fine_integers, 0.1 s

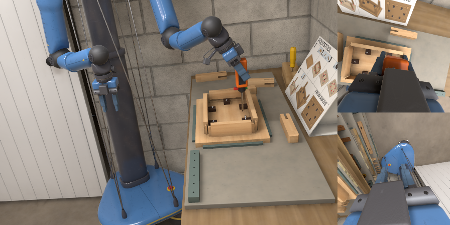R 306 -134 167, 0 0 -100, -50 -87 0, 40. L 564 340 251, 25 43 -87, 87 -50 0, 46. Base. Camera 1602 -407 753, -83 33 -44, 43 89 -13
30557,-13374,16701,-30337,8103,-65,3994,56440,33956,25090,-24343,-14097,-6492,4613,0,0,0

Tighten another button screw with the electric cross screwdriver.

30546,-13392,16682,-30338,8104,-68,3994,56175,35229,24050,-24340,-13956,-6654,3643,13,-11,-1
